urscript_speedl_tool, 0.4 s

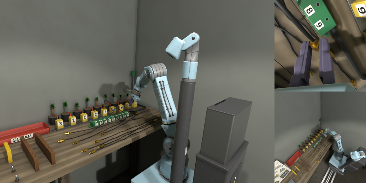R -37 390 1251, -42 90 10, -38 -27 88, 13. Base. Camera 510, 1 23 97, 100 -5 0

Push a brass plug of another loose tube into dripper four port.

speedl(in_tool([0.068, 0.106, 0.072, 0.03, 0.81, 0.46]), a=5)
rq_move(255)
set_base([0.000, 0.000, 0.000])
